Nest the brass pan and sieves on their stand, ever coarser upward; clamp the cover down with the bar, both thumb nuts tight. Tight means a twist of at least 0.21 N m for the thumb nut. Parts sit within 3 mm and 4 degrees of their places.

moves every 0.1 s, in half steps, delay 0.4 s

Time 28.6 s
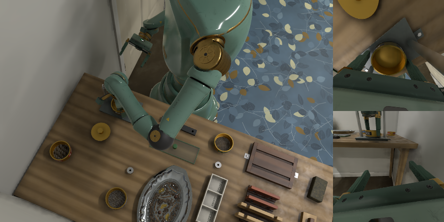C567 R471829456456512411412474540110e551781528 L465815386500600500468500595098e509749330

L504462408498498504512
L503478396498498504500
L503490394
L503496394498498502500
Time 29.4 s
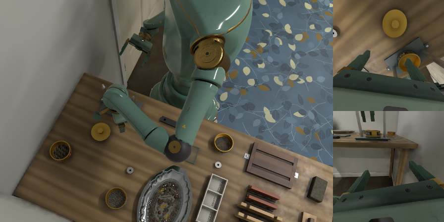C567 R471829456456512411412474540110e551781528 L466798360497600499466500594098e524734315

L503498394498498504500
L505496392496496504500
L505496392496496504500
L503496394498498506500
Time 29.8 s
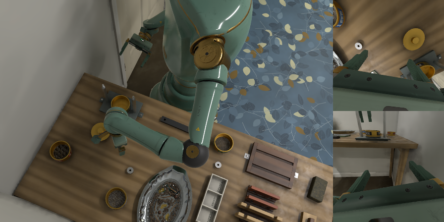C567 R471829456456512411412474540110e551781528 L466797337494600498464500593110e536729311

L501498394498498506500
L503500394496498504500
L504514404496498504500
L503536424498498504500
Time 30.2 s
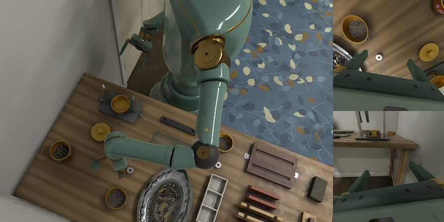C567 R471829456456512411412474540110e551781528 L467797314491600496463500593110e543726309

L504546450498498502500
L501540476
L502524496
L502510502
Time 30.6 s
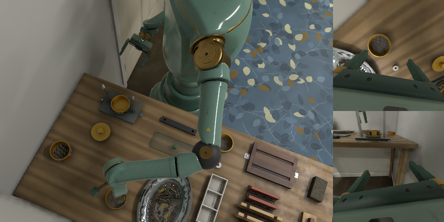C567 R471829456456512411412474540110e551781528 L467798291488599495462500592110e543725309

hold
L502500502
hold
L502504502
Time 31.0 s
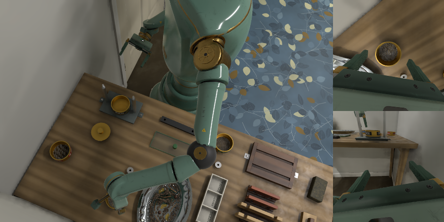C567 R470829456456512411412474540110e551781528 L467806284487599495461500592110e540729310

L502514502
L500530502
L500546502
L500548502
L502536502
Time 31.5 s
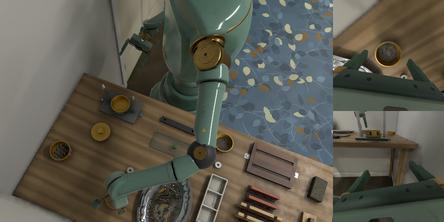C567 R471829456456512411412474540110e551781528 L467806284487599494461500592110e540729310

L502520502
hold
hold
hold
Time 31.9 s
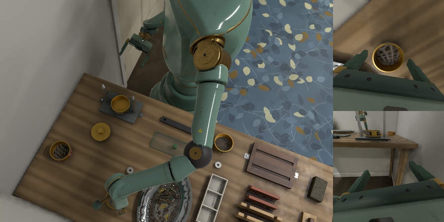C567 R470829456456512411412474540110e551781528 L467815285488599495461500592110e538733312

L500500502500500502460
L500500502500500502460
L502500500500500500460
L502500500500500500460
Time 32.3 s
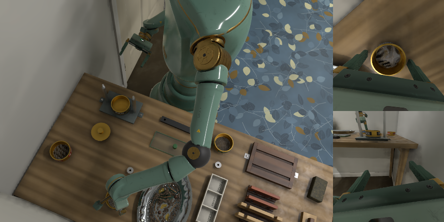C567 R471829456456512411412474540110e551781528 L467818285487599494461500592110e537734312

L502500502500500500490
L502498502500500500490
L502498502500500500490
hold
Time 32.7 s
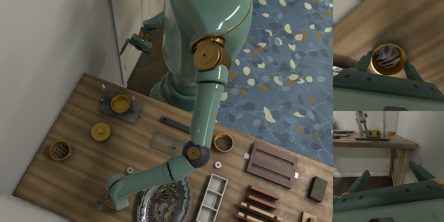C567 R471829456456512411412474540110e551781528 L467818285487599494461500592082e537735312

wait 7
L502486502
L502472502
L502448502
L504430502
L502420502
L502422500
